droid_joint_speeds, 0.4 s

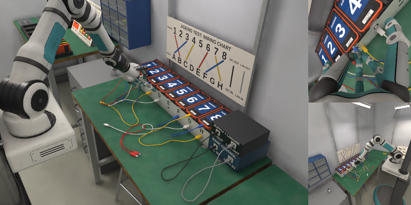R joints -37 45 102 -95 24 -39, 650 312 115, 66 -2 -75, -72 28 -64, 0, tips 0 -3 147, 90 -29 145, 7 7 146, -6 7 147, -91 -30 145. Torso joints 737. Base. Camera 29 -805 861, 43 70 -57, 85 -53 -1

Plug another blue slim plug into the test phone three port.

[0.00, 0.03, -0.03, -0.01, 0.00, 0.00, 1.00, 0.000, 0.000, 0.000, 0.000, 0.000, 0.000, 0.000, 0.000, 0.000, 0.000, 0.000, 0.000, 0.000, 0.000, 0.000, 0.000, 0.000, 0.000, 0.000]
